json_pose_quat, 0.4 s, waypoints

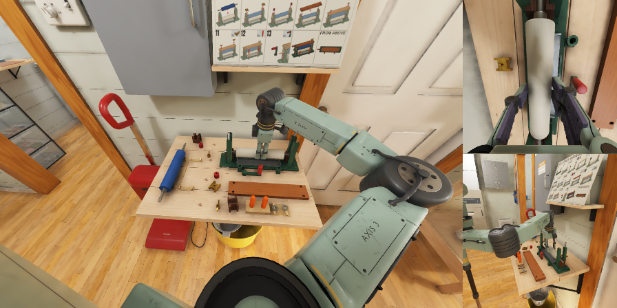R 753 93 79, 13 4 -99, -95 -29 -14, 43. Base. Head 21 43. Camera 233 30 540, 68 26 -69, 36 -93 0
{"arm": {"position": [0.753, 0.093, 0.079], "rotation": [0.054, -0.802, 0.593, -0.042], "gripper": 0.043}, "base": [0.000, 0.000, 0.000], "head": [0.369, 0.758]}

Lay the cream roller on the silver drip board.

{"arm": {"rotation": [0.054, -0.801, 0.594, -0.043], "gripper": 0.053}, "head": [0.367, 0.756]}
